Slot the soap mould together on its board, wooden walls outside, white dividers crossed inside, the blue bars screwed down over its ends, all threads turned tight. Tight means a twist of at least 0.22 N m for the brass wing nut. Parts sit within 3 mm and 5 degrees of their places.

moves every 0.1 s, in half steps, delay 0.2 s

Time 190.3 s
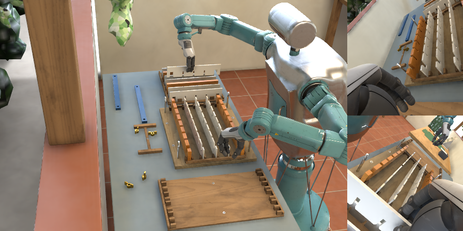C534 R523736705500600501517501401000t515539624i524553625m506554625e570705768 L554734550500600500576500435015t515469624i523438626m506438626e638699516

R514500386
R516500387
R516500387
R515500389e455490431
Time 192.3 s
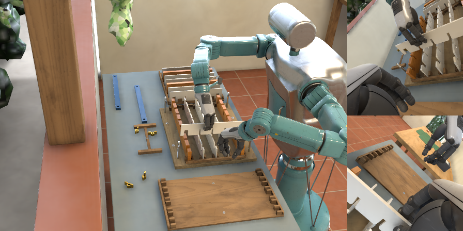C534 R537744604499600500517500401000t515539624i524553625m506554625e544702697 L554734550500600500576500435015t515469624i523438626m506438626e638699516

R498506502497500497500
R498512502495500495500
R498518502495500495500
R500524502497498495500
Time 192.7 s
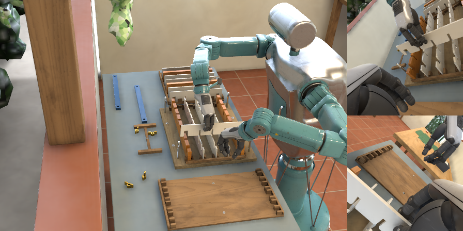C534 R537745604500600498517498401000t515539624i524553625m506554625e544703698 L554734550500600500576500435015t515469624i523438626m506438626e638699516

R500532500
R500536500
R500534500
R500530500
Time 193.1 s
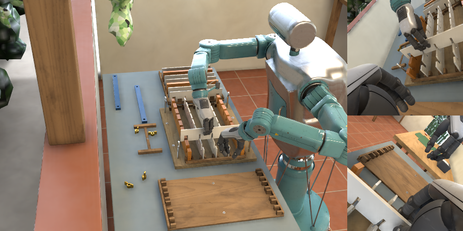C534 R537752604503600496517496402000t515539624i524553625m506554625e544709699 L554734550500600500576500435015t515469624i523438626m506438626e638699516

R500532500
R500534500
R500530500
R500522500
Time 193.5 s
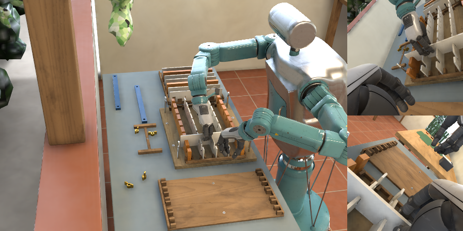C534 R537758604503600496518496402000t515539624i524553625m506554625e544712699 L554734550500600500576500435015t515469624i523438626m506438626e638699516

R500514500t502519493
hold
hold
Rt501509497i499495498m500496498
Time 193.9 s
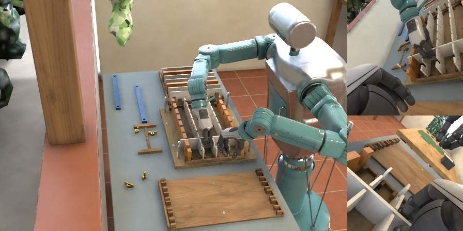C534 R537762604503600496517496402001t515538624i524554626m506554625e544715699 L554734550500600500576500435015t515469624i523438626m506438626e638699516

R498500500t501500500i500499500m500499500
Rt500499500i500501500m500501500
Rt500499500i500502500m500502500
Rt500498500i500502500m500502500
R500498500t500498500i500503500m500503500
R500486500t500494500i500507500m500506500e498484502
R501470504t500498500i500503500m500503500
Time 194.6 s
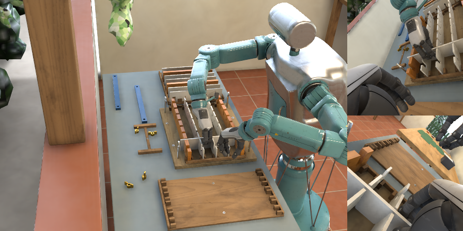C534 R537762604503600496517496402005t515536624i524556626m506556625e544715698 L554734550500600500576500435015t515469624i523438626m506438626e638699516

R499450514t500495500i500505500m500505500
R496434528t500497500
R493438554m500503500
R490450576
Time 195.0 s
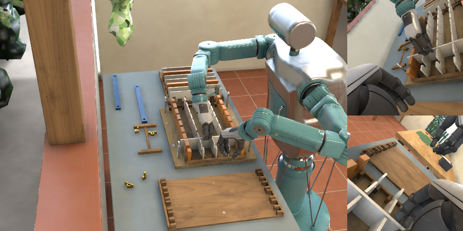C534 R537754606503600496517496402015t515531624i524562626m506562625e544711700 L554734550500600500576500435015t515469624i523438626m506438626e638699516

R486470595502500500500e500484588
R486484605e506490595
R485496611e514500599
R486500614
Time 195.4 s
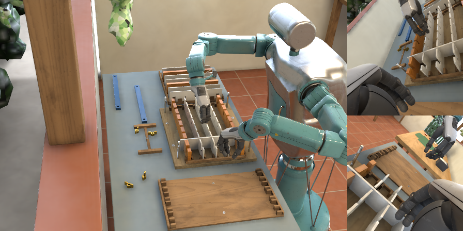C534 R534745626502600497517496402018t515530624i524563626m506564625e543705719 L554734550500600500576500435015t515469624i523438626m506438626e638699516

R484502613
R484502613502500498500
R484500613e537502586
R486500614502500500500e542500582
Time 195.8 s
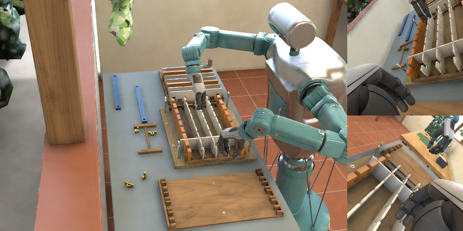C534 R531745647502600497517496402019t515530624i524563626m506564625e547707735 L554734550500600500576500435015t515469624i523438626m506438626e638699516

R484500613e545502575
R484502613e547502567
R484500613
R484502613
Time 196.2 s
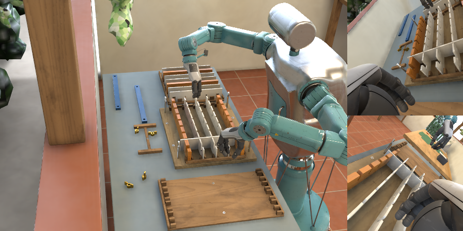C534 R528744671501600497517497402019t515530624i524563626m506564625e556708753 L554734550500600500576500435015t515469624i523438626m506438626e638699516

R484502613504500501500
R484500613
R484500613
R484500613e537492530
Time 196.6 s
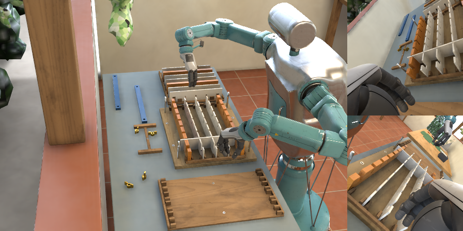C534 R524745695501600498517498401019t515530624i524563626m506564625e567708765 L554734550500600500576500435015t515469624i523438626m506438626e638699516

R484500613e533490525
R484500613
R485500611
R485502611504500501500
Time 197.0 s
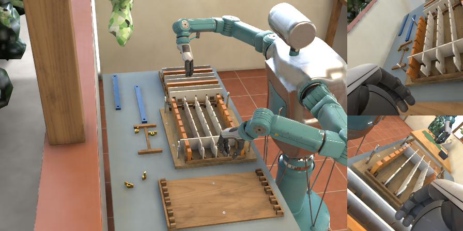C534 R521744719501600498517498401019t515530624i524563626m506564625e575707772 L554734550500600500576500435015t515469624i523438626m506438626e638699516

R485508609
R483516607
R486526595
R489534580
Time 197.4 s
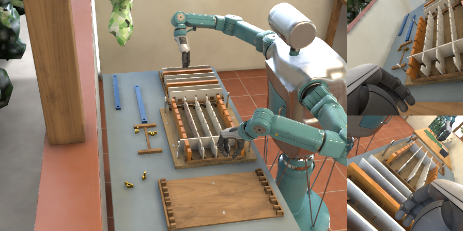C534 R518745742500600499517499401019t515530624i524563626m506564625e579707774 L554734550500600500576500435015t515469624i523438626m506438626e638699516

R490532557
R493526535
R497514516
hold
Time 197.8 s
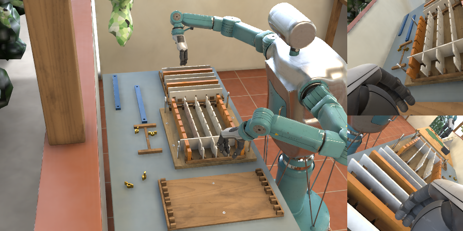C534 R516752758500600499517499401019t515530624i524563626m506564625e577709773 L554734550500600500576500435015t515469624i523438626m506438626e638699516

R500500500
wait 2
R500510502
R500520502e502500500
R500536502e502502500
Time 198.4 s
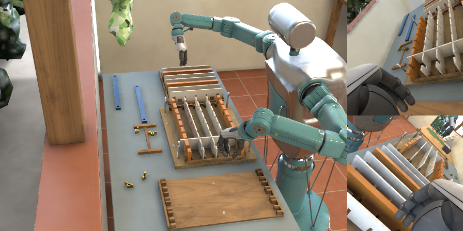C534 R516753759500600500517500401019t515530624i524563626m506564625e576709773 L554734550500600500576500435015t515469624i523438626m506438626e638699516

R500544502t500503500i500496500m500497500
R500542502t500506500i500494500m500495500
R500530500i500494500
R500518498t500505500i499494500m500495500
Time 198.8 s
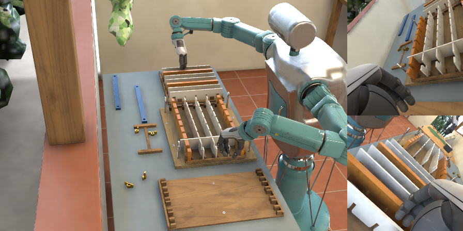C534 R516759759500600500517500401017t515530624i524563626m506563625e576710773 L554734550500600500576500435015t515469624i523438626m506438626e638699516

Rt500504500i499494500m500496501
Rt500504500i500494500m500496501
Rt499500500i500495499m500498500
Rt500507498i499495498m500498498
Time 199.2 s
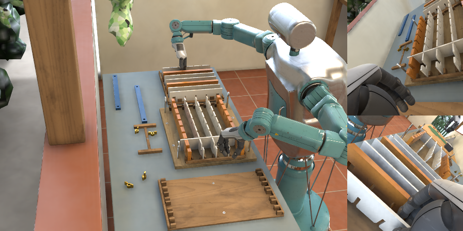C534 R516764759500600499517499401003t515536625i524554626m506555625e576712772 L554734550500600500576500435015t515469624i523438626m506438626e638699516

Rt502515494i498493496m500495496
R500500502t502521492i497491496m499493496
hold
Ri497489496
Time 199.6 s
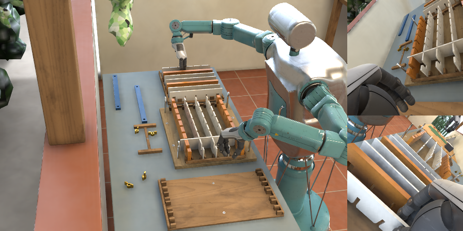C534 R516764759500600500517500401001t515537624i524553626m506553624e576712772 L554734550500600500576500435015t515469624i523438626m506438626e638699516

R500494500m500492496
R500486500
R500464500
R500438500
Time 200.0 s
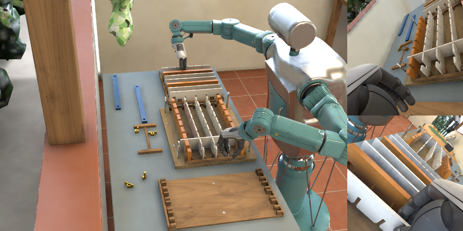C534 R516763759500600500517500401000t515538624i524553626m506553625e576711773 L554734550500600500576500435015t515469624i523438626m506438626e638699516

R500416492
R503406476
R506414452
R511432429
